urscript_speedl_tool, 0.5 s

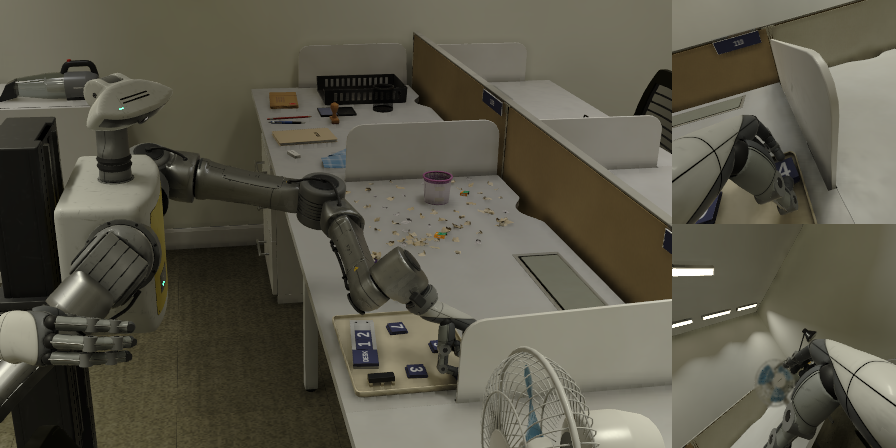R -285 566 1009, 91 18 38, 42 -31 -85, 104, tips 9 -10 133, 25 112 135, 7 113 135, -11 113 131. L 249 896 1433, 10 94 -33, -96 0 -27, 12, tips 17 -32 122, 17 -74 124, 7 -47 74, -11 -45 66. Base. Camera 920, 0 38 92, 100 -1 0

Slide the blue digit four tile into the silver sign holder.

speedl(in_tool([0.000, 0.000, 0.000, 0.00, 0.00, 0.00]), a=5) # right
rq_move(0) # right
set_thumb([0.000, 0.000, 0.000]) # right
set_index([0.000, 0.000, 0.000]) # right
set_middle([0.000, 0.000, 0.000]) # right
set_ring([0.000, 0.000, 0.000]) # right
speedl(in_tool([-0.029, 0.024, -0.040, -0.20, 0.01, 0.55]), a=5) # left
rq_move(255) # left
set_thumb([0.000, 0.000, 0.000]) # left
set_index([0.000, 0.000, 0.000]) # left
set_middle([0.000, 0.000, 0.000]) # left
set_ring([0.000, 0.000, 0.000]) # left
set_base([0.000, 0.000, 0.000])
